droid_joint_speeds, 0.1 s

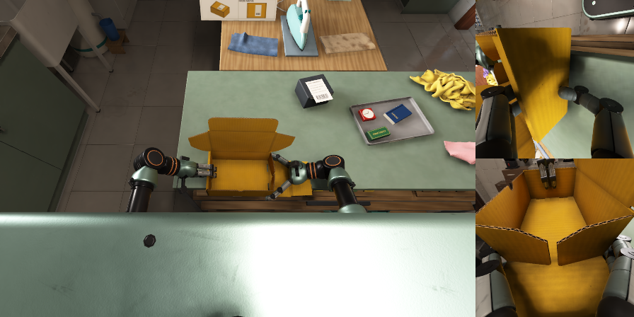R joints 1 10 63 80 -84 -26, 378 -108 871, 2 93 -38, 100 -2 0, 126, tips 0 -86 138, 12 83 141, -12 81 141. L joints -10 4 94 48 -80 -100, 377 103 884, 9 -68 -73, 10 73 -67, 12, tips 0 13 127, 12 -17 131, -12 -15 133. Torso joints 889. Base. Head 0 66. Camera 113 2 1628, 41 0 -91, 0 -100 0

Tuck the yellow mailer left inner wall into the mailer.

[0.00, -0.01, 0.01, -0.01, 0.00, 0.01, 0.00, 0.000, 0.000, 0.000, 0.000, 0.000, 0.000, 0.000, 0.000, 0.000, -0.11, -0.38, 0.34, -1.13, -0.07, 0.23, 1.00, 0.000, 0.000, 0.000, 0.000, 0.009, -0.005, 0.000, 0.017, -0.010, 0.000, 0.000, 0.000, 0.00, 0.00, 0.00]
